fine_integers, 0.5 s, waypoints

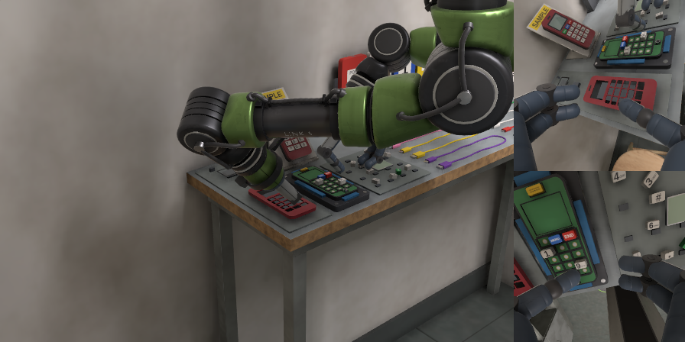R 379 39 40, 0 0 -100, -19 -98 0, 40, tips 0 -29 130, 12 28 131, -12 28 131. L 396 221 84, 55 -66 -52, -80 -24 -55, 40, tips 0 29 130, 12 -28 131, -12 -28 131. Base. Camera -349 811 534, 72 -54 -42, -61 -79 -3
37877,3871,4032,-31238,3033,60,3974,0,-2902,12975,1152,2792,13110,-1152,2772,13087,39598,22079,8382,18800,-18778,14942,4031,0,2936,12990,1151,-2828,13084,-1152,-2781,13077,0,0,0

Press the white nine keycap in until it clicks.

37798,3501,2671,-31288,3044,40,3985,0,-2910,12968,1151,2805,13100,-1151,2775,13122,39621,22100,8369,18804,-18774,14932,4027,0,2968,12995,1152,-2837,13075,-1151,-2763,13114,3,-7,0
